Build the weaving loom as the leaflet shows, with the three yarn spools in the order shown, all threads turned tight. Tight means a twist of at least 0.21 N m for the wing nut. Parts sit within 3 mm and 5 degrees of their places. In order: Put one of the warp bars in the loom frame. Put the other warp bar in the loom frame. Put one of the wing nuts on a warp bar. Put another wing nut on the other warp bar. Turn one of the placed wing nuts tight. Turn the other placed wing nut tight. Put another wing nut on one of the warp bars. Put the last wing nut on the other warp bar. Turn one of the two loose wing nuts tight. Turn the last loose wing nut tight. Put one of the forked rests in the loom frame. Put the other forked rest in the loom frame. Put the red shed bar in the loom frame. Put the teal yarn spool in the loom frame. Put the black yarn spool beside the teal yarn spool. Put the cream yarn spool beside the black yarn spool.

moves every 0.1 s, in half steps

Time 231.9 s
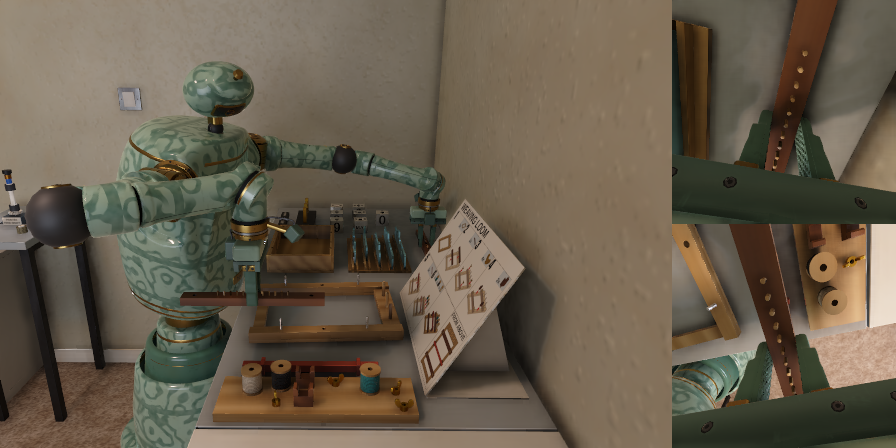C519 R463613459501600501502501400025e402558420 L574650631500600500600500501025e504582649

R482526454e485678495
R483528449499498498500e477648513
R484524453e470586517
R487514473
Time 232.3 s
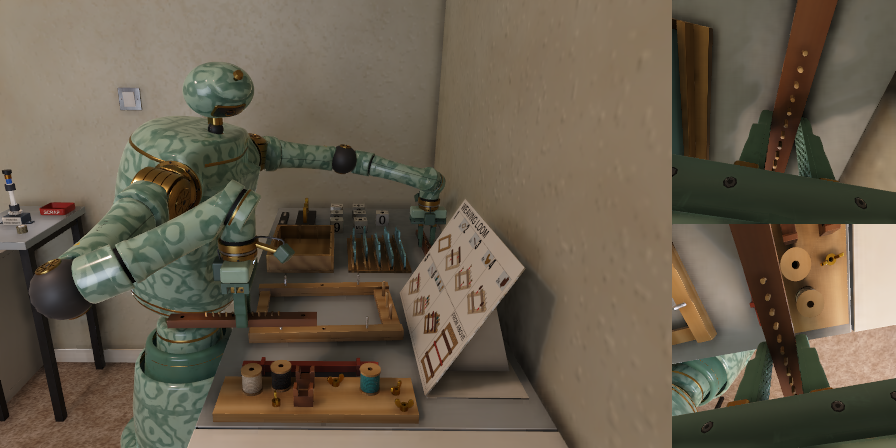C519 R459618449501600501503501400025e397588421 L574650631500600500600500501025e504582649

hold
hold
hold
R497498499e497492499
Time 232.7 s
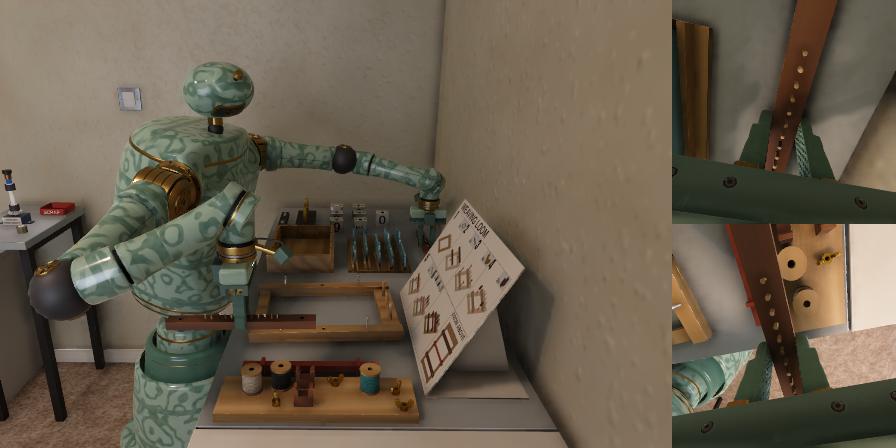C519 R459618449501600501503501400025e397588422 L574650631500600500600500501025e504582649

Re493478497
Re491468497
Re493466497
Re493468497
